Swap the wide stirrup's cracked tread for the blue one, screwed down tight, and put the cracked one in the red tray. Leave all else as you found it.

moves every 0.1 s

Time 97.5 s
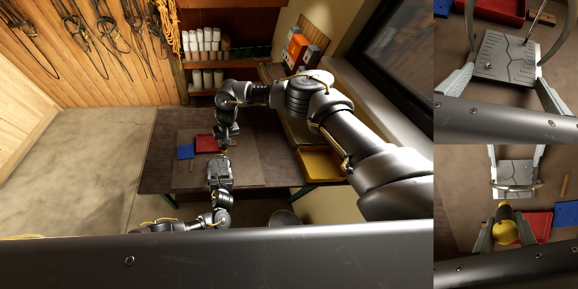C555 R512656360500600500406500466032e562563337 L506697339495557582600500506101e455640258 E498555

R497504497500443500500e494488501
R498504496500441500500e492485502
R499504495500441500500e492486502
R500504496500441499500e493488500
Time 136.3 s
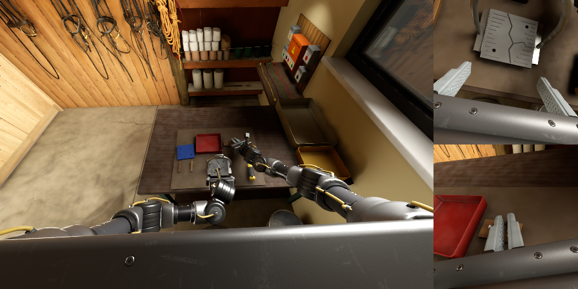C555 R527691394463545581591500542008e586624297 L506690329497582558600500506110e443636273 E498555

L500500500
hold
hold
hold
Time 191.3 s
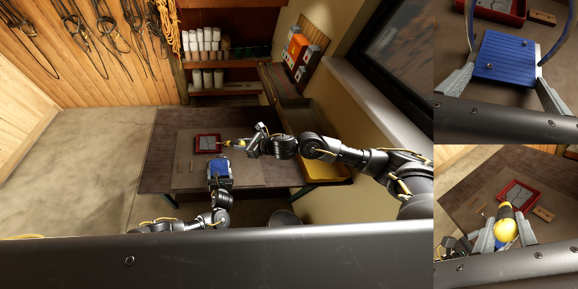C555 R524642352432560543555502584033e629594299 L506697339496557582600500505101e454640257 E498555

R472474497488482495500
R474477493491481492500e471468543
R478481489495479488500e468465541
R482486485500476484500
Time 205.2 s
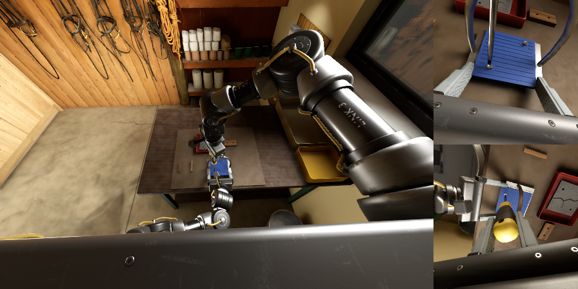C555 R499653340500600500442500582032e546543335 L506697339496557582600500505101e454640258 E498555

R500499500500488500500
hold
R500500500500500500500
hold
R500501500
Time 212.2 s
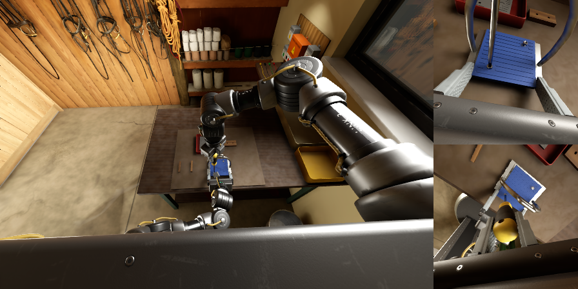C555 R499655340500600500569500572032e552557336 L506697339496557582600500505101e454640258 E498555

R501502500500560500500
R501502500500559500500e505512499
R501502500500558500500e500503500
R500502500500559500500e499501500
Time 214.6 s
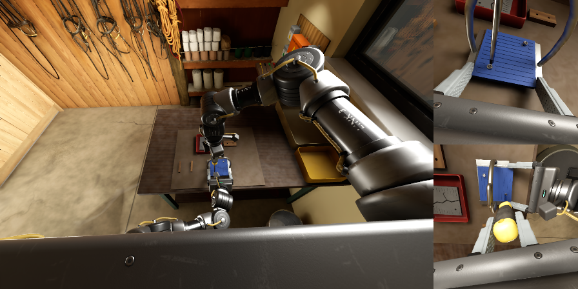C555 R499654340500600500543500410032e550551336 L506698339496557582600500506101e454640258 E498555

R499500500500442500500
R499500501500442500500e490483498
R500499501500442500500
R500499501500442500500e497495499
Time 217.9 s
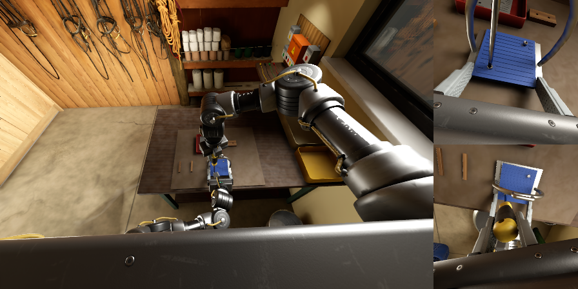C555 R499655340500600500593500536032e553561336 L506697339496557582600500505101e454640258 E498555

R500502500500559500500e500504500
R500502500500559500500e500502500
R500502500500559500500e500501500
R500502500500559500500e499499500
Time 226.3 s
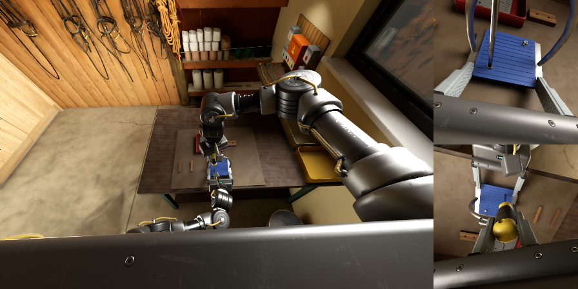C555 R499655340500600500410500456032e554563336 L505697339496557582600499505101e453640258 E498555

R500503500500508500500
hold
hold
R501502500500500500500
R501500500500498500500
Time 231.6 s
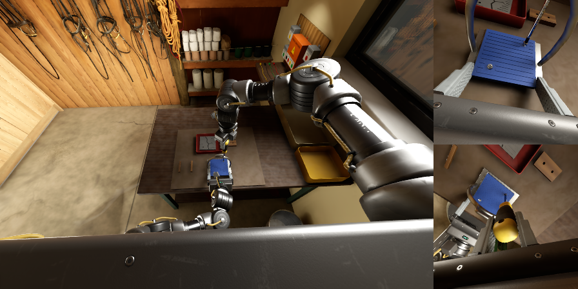C555 R512654358500600500568500574032e562557337 L506697339496557582600499505101e454640258 E498555

R501502499500560499500
R501502499500560500500e503512499
R501502499500560500500e500505500
R501502499500560500500e500501500
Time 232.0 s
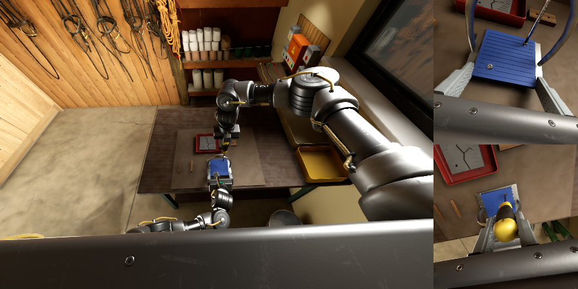C555 R512654358500600500600500494032e564562337 L505697339496557582600499505101e454640258 E498555

R500502499500560500500e499502500
R500502500499560500500e498502500
R500502500499560500500e498502500
R500502499500560500500e497501501
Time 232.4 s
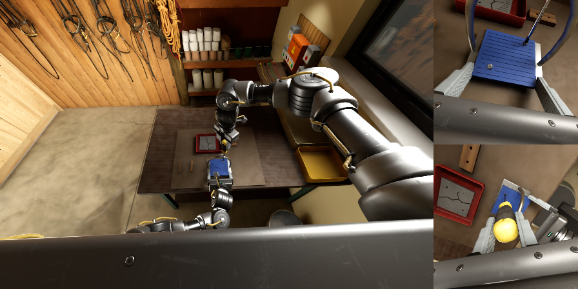C555 R512654358500600500558500419032e564562337 L506697339496557582600499505101e454640258 E498555

R499502499500560500500e499501500
R499502500500559500500e498503500
R500502500500560500500e499501500
R500502500500560500500e500502500
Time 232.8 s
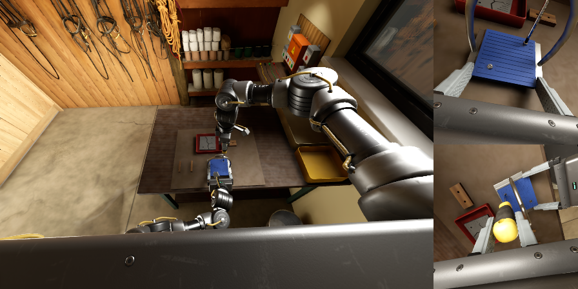C555 R512655357500600500474500403032e563562337 L506697339496557582600499505101e454640258 E498555

R500502500500560500500e500502500
R500502500500560500500e500501500
R501501499500556500500e502501500
R501497499500535500500
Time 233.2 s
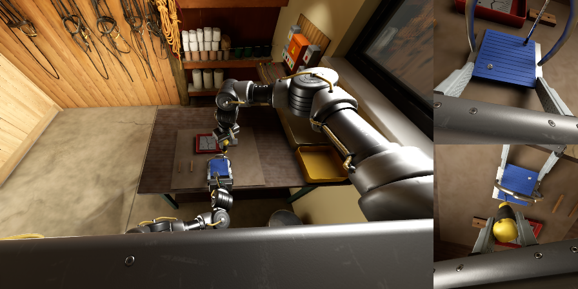C555 R512654357500600500412500453032e563562336 L506697339496557582600499505101e454640258 E498555

R501493499500510500500
R500493500500479500500
R500497500500454500500
R500499500500444500500e493484502
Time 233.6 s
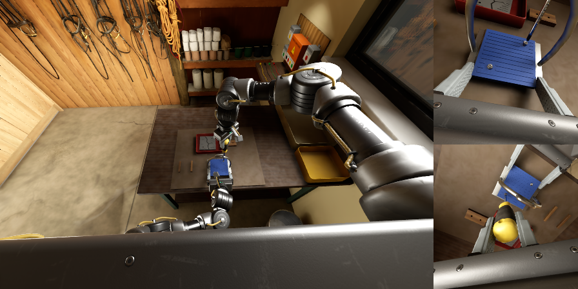C555 R512653357500600499438499422032e564559337 L506697339496557582600499505101e453640258 E498555

R500500500500443500500
R501499500501442500500
R501500500501442500500
R500499500500442500500
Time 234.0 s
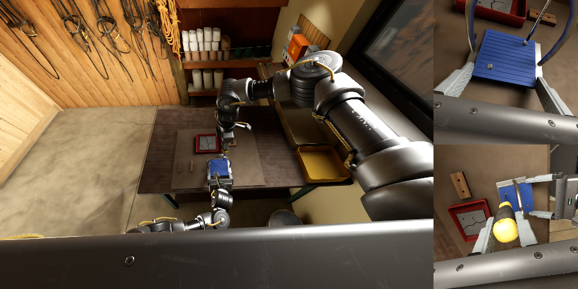C555 R513653357500600500519500402032e561553337 L506697339496557582600499505101e454640258 E498555

R500499500500442500500
R500499500500442500500
R500499501501442500500
R500500501501442500500
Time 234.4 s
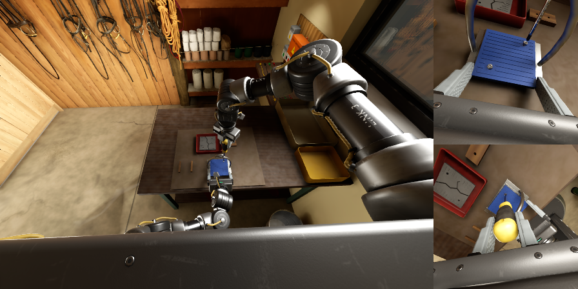C555 R513653358500600500587500452032e559548337 L506697339496557582600499505101e454640258 E498555

R500500501500441500500
R500500500500441500500e497498499
R499499500500442500500e503503501
R499499499500442500500e500500500
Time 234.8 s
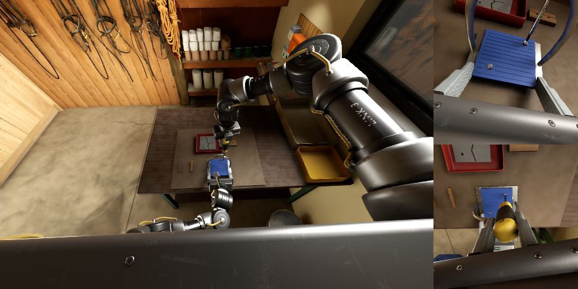C555 R512653358500600500593500537032e557546337 L506697339496558582600499505101e454640258 E498555

R500499500501443500500e500498500
R499500500500442500500e499500500
R499500500500442500500e500502500
R499500499500442500500e500501500
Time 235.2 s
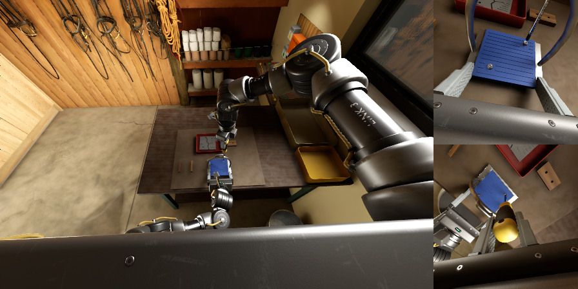C555 R512653358500600500532500595032e557546337 L506697339496558582600499505101e454640258 E498555

R500499499500441500500e500499500
R500499499500442500500e499497500
R500499499500446500500e499497500
R499500499500466500500
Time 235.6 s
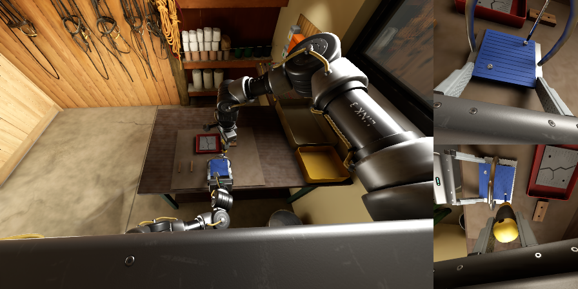C555 R512653358500600500454500589032e556545337 L506697339496557582600499505101e454640258 E498555

hold
R500499500500498500500
hold
hold
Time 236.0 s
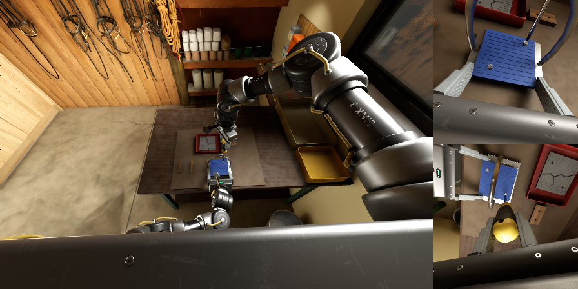C555 R512653358500600500450500587032e556545337 L506697339496557582600499505101e454640258 E498555

R500502500
R500503500
R500505499
R500506500500504500500
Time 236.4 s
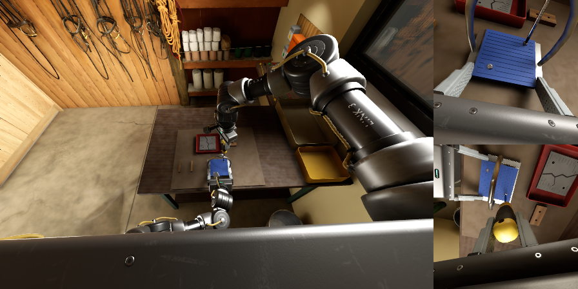C555 R512655358500600500451500587032e556546337 L506697339496557582600499505101e454640258 E498555

R500504500500524500500
R500502500500546500500
R501502500500556500500
R502502500500558500500
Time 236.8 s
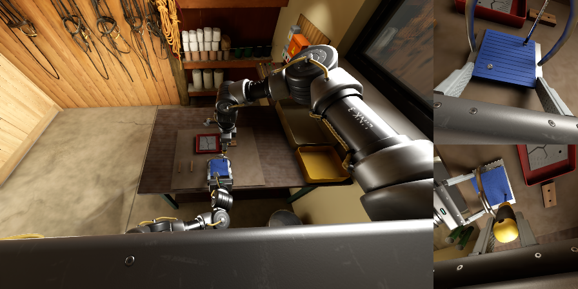C555 R512655358500600500515500599032e558551337 L506697339496557582600499505101e454640258 E498555

R502502500500559500500
R502502500500559500500
R502502500500559500500
R501502500500559500500
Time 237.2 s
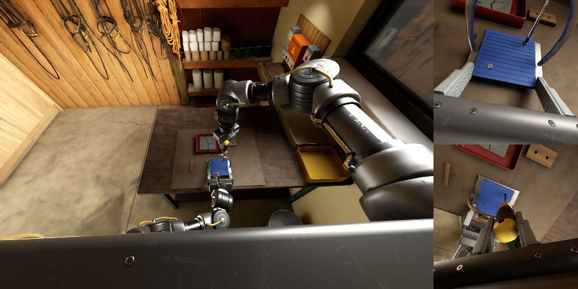C555 R512655358500600500585500553032e562558337 L506697339496557582600499505101e454640258 E498555

R501502500500560500500
R501502500500559500500e503512499
R501502500500559500500e500506500
R500502500500559499500e499502499
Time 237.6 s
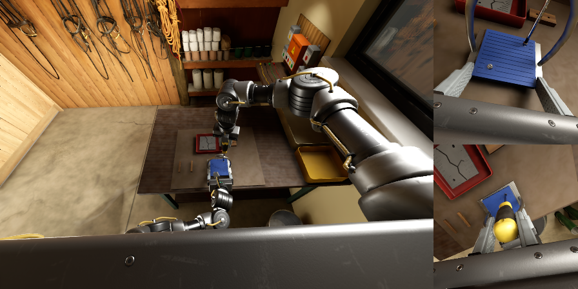C555 R512655358500600500595500469032e564562337 L506697339496557582600499505101e454640258 E498555

R500502499500559499500e500503499
R500502499500559500500e500502500
R501502500500559500500e500501500
R500502500500559500500e499500500
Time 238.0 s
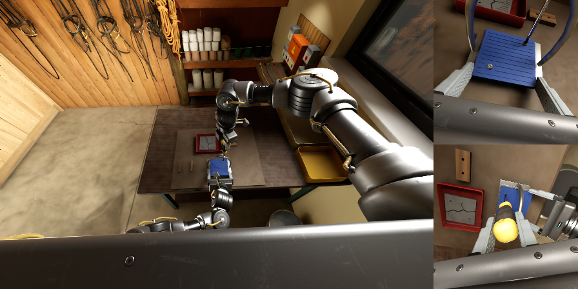C555 R512655358500600500537500407032e563562337 L506697339496557582600499505101e454640258 E498555

R500502500500559500500e500501500
R500502500500559500500e500503500
R500502500500559500500e500502500
R500502500500559500500e500501500
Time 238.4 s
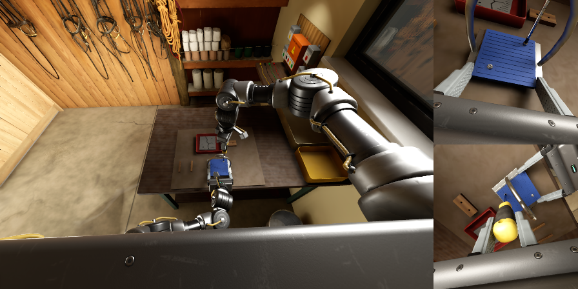C555 R512655358500600499453499412032e564562336 L506697339496557582600499505101e454640258 E498555

R500502500500559500500e500501500
R500501499500555500500
R501497499500535500500e501499501
R501493500500509500500
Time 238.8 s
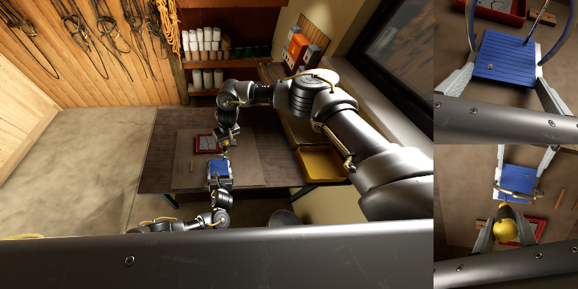C555 R512654357500600500410500456032e564563336 L506697339496557582600499505101e454640258 E498555

R501493500500478499500e495482502
R500497499500455500500e494480502
R500499500500444500500
R501500500500443500500
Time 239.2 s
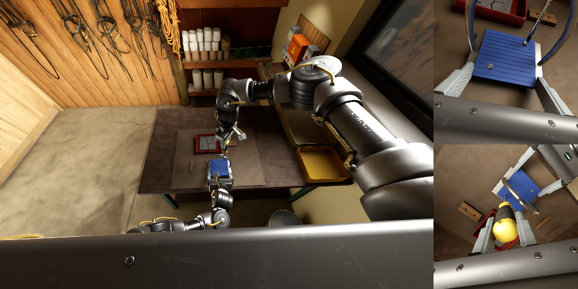C555 R513653357500600499456500410032e562556337 L506697339496557582600499505101e454640258 E498555

R501499501500442500500
R500499501500442500500
R499499501501442500500
R500500500501442500500
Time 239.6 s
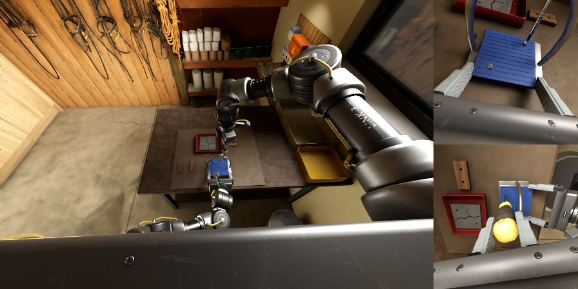C555 R513653358500600500541500409032e560551337 L506697339496557582600499505101e454640258 E498555

R500499500500442500500
R500500500500442500500
R500499501500442500500
R500499500500442500500e499497500
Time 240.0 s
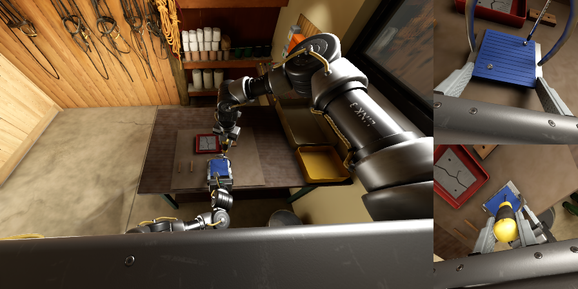C555 R513653358500600500596500472032e557545337 L506697339496557582600499505101e454640258 E498555

R499499500500441500500e501503500
R499500500500442500500e500502500
R499500500501442500500e500500500
R499500499500442500500e501500501
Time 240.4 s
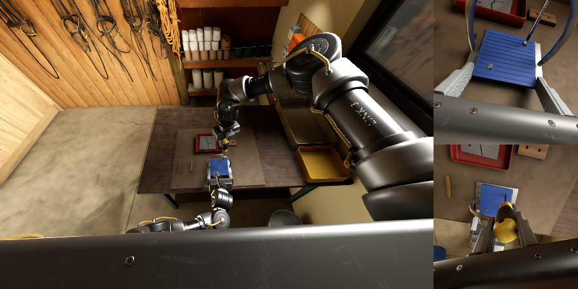C555 R512652358500600501583500555032e557545337 L506697339496557582600499505101e453640258 E498555

R499499500500441500500e500500500
R500500500500442500500e499498500
R500500499500442500500e500500500
R499499499500442500500e500500500
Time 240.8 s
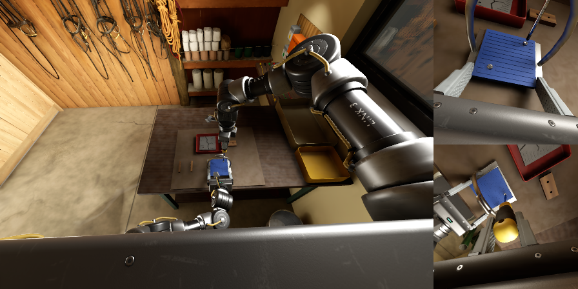C555 R512653358500600500511500599032e557546337 L506697339496558582600499505101e454640258 E498555

R499500499500442500500e499499500
R500499499500446500500e501501500
R500499499500465500500
hold
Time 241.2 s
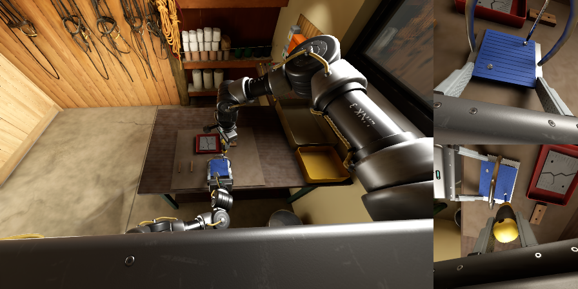C555 R512653358500600500450500587032e557546337 L506698339496557582600499505101e454640258 E498555

R500500500500498500500
hold
hold
R500501499
R500502499
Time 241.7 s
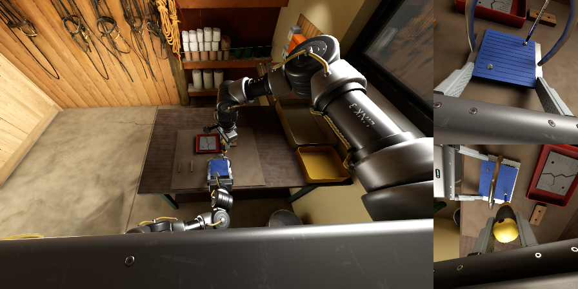C555 R512654358500600500450500587032e557546337 L506698339496557582600499505101e454640258 E498555

R500505500
R500506500500504500500
R500504500500524500500
R500502500500546500500
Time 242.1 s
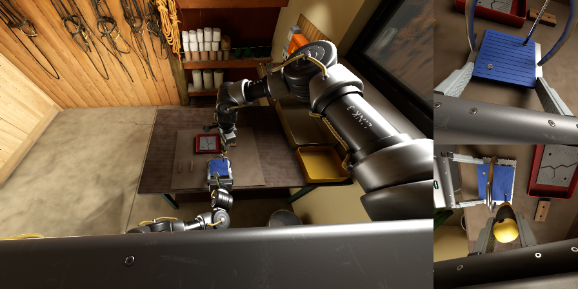C555 R512655358500600500472500596032e557549337 L506698339496557582600499505101e454640258 E498555

R501502500500556500500
R502502500500558501500
R502502500500559501500
R501502500500560500500
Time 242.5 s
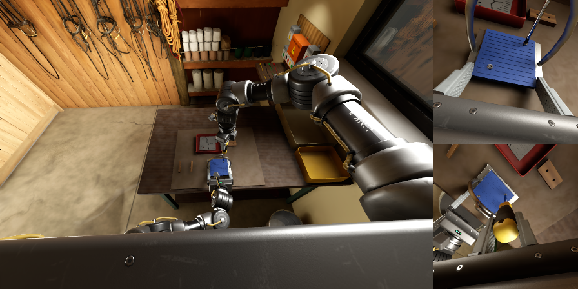C555 R512655358500600500555500583032e561555337 L505698339496557582600499505101e454640258 E498555

R501502500500559500500
R501502500500559500500
R501502500500559500500
R501502500500559500500e503511499
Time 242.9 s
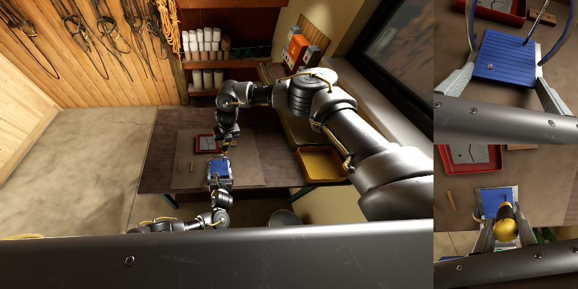C555 R512655358500600500599500512032e563562336 L506698339496557582600499505101e454640258 E498555

R501502500500559500500e501503500
R500502500500559500500e497499501
R500502500500559499500e499502499
R500502499500559499500e500502499
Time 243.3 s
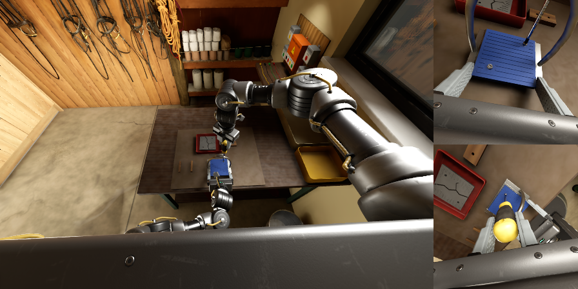C555 R512655358500600500573500431032e563562337 L506697339496557582600499505101e454640258 E498555

R500502500500559500500e500501500
R500502500500559500500e499503500
R500502500500559500500e500501500
R500502500500559500500e500503500
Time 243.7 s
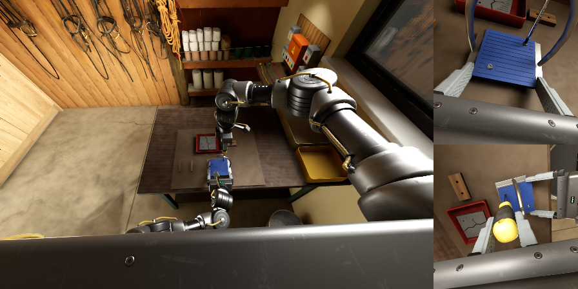C555 R512655358500600499495499400032e563562337 L506697339496557582600499505101e454640258 E498555

R500502500500559500500e500502500
R500502500500560500500e500502500
R501502500500559500500e502501500
R501501499500554500500
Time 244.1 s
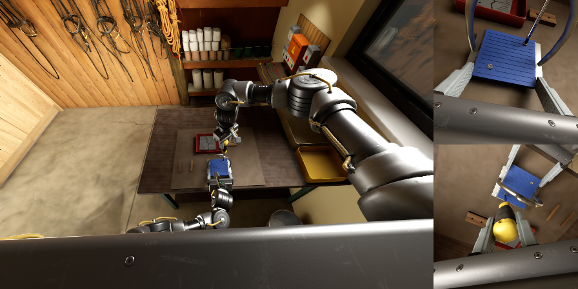C555 R512655358500600499420499440032e563562336 L506697339496557582600499505101e454640258 E498555

R501497499500534500500e503501500
R501493499500509500500e499490502
R501493500500478500500e498483502
R500497499500455500500e495483502
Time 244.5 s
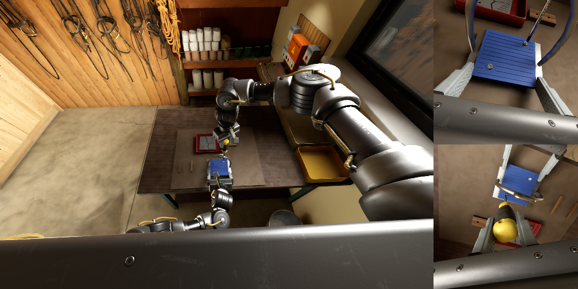C555 R512653357500600500422500437032e563560337 L506697339496557582600499505101e453640258 E498555

R500499500500444500500
R501500500500442500500
R501500500501442500500
R500499501501442500500
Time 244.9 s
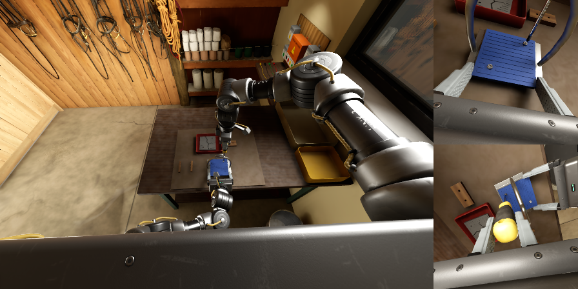C555 R513653357500600500498500400032e562554337 L506697339496557582600499505101e454640258 E498555

R500499500500442500500
R500499500500442500500
R500500500500442500500e491485499
R499500501500442500500
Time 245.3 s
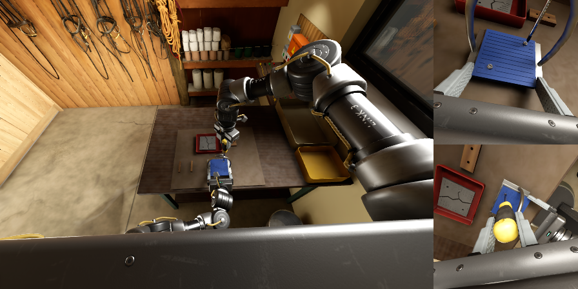C555 R512653358500600500575499434032e558548337 L506697339496557582600499505101e454640258 E498555

R499499501501442500500e494492499
R500499500501442500500e500497500
R500499500500442500500e500500500
R500499500500442500500e500499500
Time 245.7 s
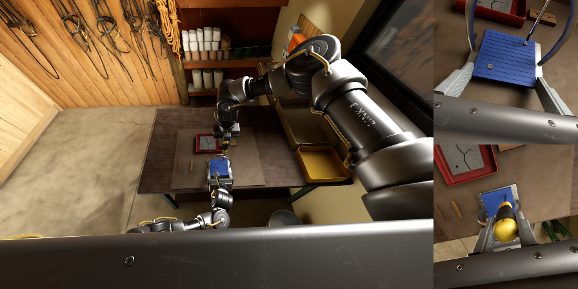C555 R512653358500600500599500515032e557546337 L505697339496558582600499505101e453640258 E498555

R499500500500442500500e499500500
R499500499500441500500e500501500
R499499499500442500500e500500500
R500500499500442500500e500500500
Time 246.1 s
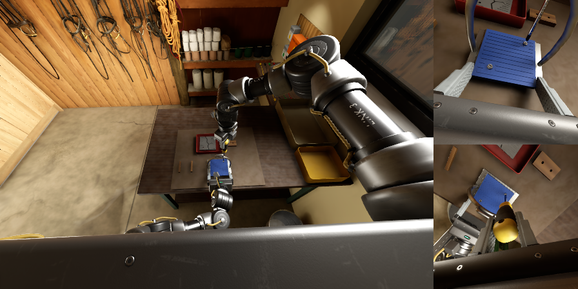C555 R512653358500600500552500585032e557546337 L506697339496557582600499505101e454640258 E498555

R500500500500442500500e500500500
R500499500500442500500e500499500
R500499499500442500500e501501500
R500499499500446500500
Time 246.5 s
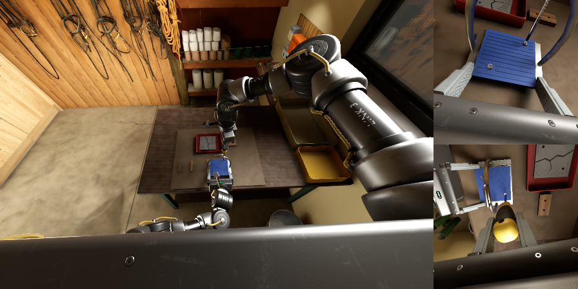C555 R512653358500600500469500595032e557546337 L506697339496557582600499505101e454640258 E498555

R500500499500466500500
hold
R500500499500498500500
hold
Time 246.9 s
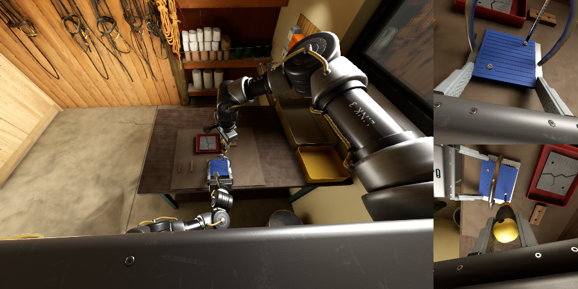C555 R512653358500600500450500587032e556545337 L506697339496557582600499505101e454640258 E498555

hold
R500501500
R500503500
R500505499
R500506500500504500500
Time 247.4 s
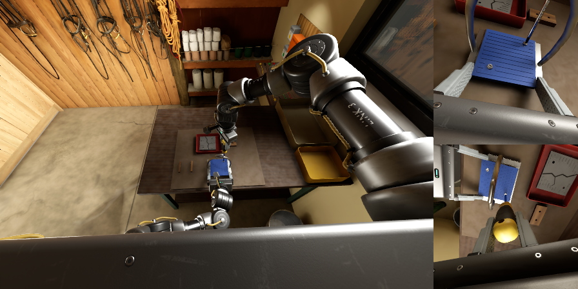C555 R512655358500600500450500587032e556546337 L506697339496557582600499505101e454640258 E498555

R500504500500524500500
R500502500500546500500
R501502500500556500500
R502502500500558501500
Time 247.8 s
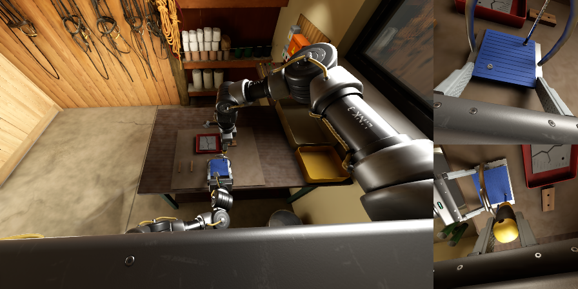C555 R512655358500600500504500600032e558551337 L506697339496557582600499505101e454640258 E498555

R502502500500559500500
R501502500500559500500
R501502500500559500500
R501502500500559500500
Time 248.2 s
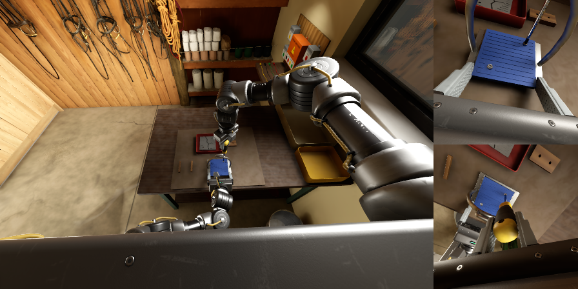C555 R512655358500600500579500561032e562558337 L506697339496557582600499505101e454640258 E498555

R500502500500559500500
R500502500500560500500
R501502500500559500500e500507500
R501502500500558500500e500502500
